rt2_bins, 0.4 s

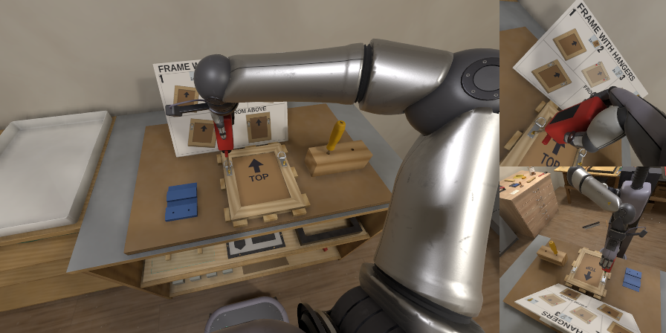R 519 -31 238, -2 0 -100, 99 -14 -2, 36, tips 11 15 104, 16 63 105, 3 63 105, -11 62 102. Base. Head -12 52. Camera 125 -17 578, 60 -13 -79, -21 -98 0

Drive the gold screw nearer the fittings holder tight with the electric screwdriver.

0 128 128 125 128 128 128 189 128 128 128 128 128 128 128 128 128 128 128 128 128 128 128 128 128
